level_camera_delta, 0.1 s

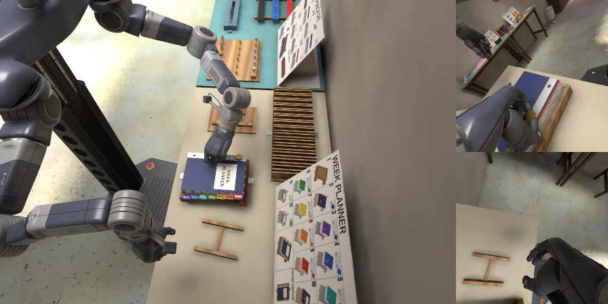R -196 770 227, 34 82 46, -48 57 -66, 29, tips 14 25 124, 23 68 126, 7 69 125, -10 40 66, -22 39 59. L -81 869 549, 0 100 1, 59 -1 81, 9, tips 19 -30 106, 18 -63 108, 7 -44 63, -10 -41 57, -22 -41 51. Base. Camera 956, -4 84 55, 100 5 0

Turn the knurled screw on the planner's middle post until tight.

R500500500500500500499t500500500i500500500m500500500r500500499l500500500 L501502498500554500491t499489495i502511495m500500500r500499499l501501500 B500500500
